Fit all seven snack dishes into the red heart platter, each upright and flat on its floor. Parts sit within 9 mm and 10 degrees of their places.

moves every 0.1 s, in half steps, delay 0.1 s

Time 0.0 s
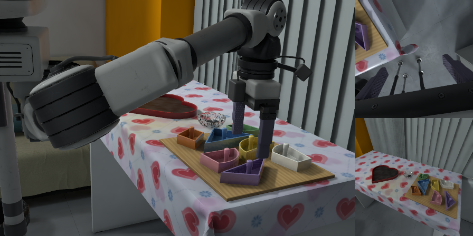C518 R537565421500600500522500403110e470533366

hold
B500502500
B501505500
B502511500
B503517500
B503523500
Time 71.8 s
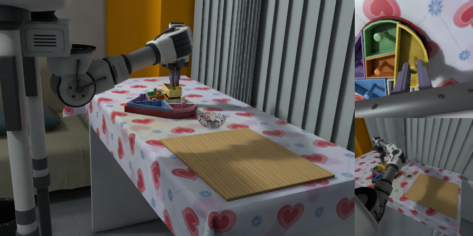C518 R501594654500600500581500559015e502538563

R502510502
R500510500
R498510500
R498510500
R500512500
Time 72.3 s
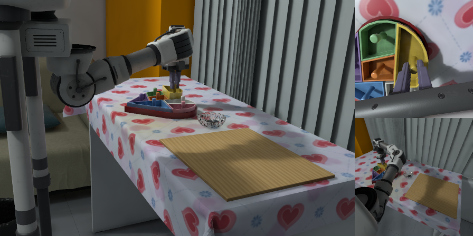C518 R502596654500600501581500559015e502539563

R500512500
R500510500
R500508500
R500508500
R500510500
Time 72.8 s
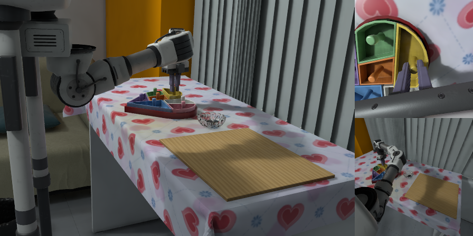C518 R502599654500600501581500559015e503540563

R500510500
R500510500
R500510500
R500508500
hold
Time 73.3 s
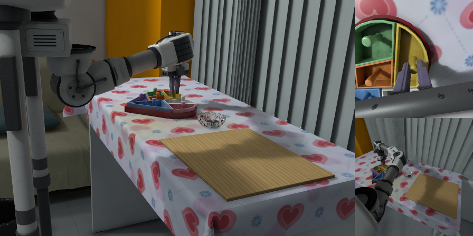C518 R502602654500600501581500559015e503542563

R500502500500500500523
hold
hold
hold
hold
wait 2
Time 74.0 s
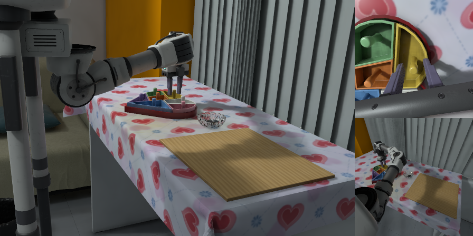C518 R502602654500600501581500559038e503542563

hold
R500492500
R500480498
R500464498
R497452496
R491438483
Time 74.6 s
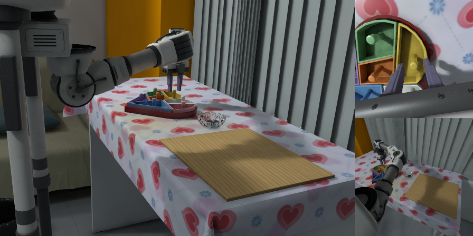C518 R502596653500600501581500559038e503539562

R481432465
R468428437
R455428413
R446432396e523450406
R442440387e529476405
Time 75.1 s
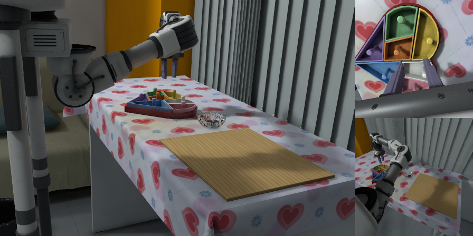C518 R494580639500600501581499559038e505529551

R440454385e527490407
R442466389
R449482402
R459492420
R472500448
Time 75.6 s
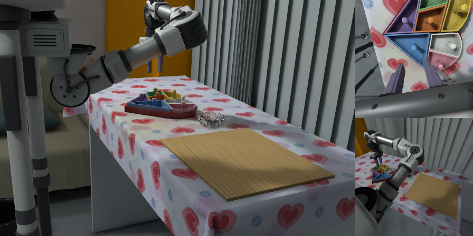C518 R480571611501600501581499559038e510522525

R485502472
hold
R500500498
hold
R500500500
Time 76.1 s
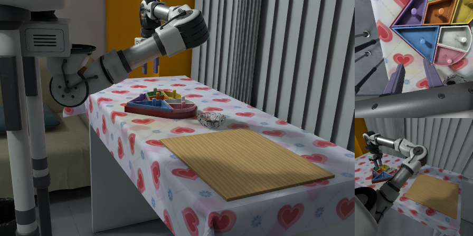C518 R478571607500600500581500559038e511522522

hold
hold
hold
hold
hold
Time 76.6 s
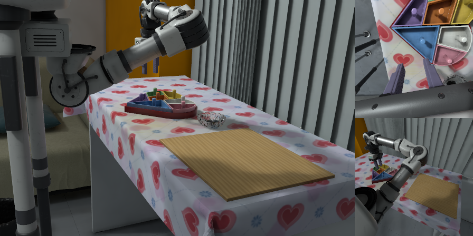C518 R478571607500600500581500559038e511522522

hold
hold
hold
hold
hold
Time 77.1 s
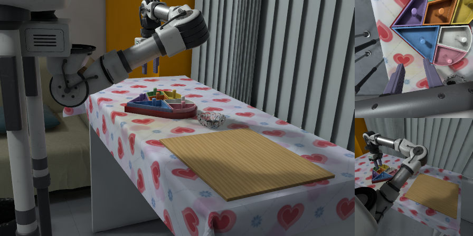C518 R478571607500600500581500559038e511522522

done
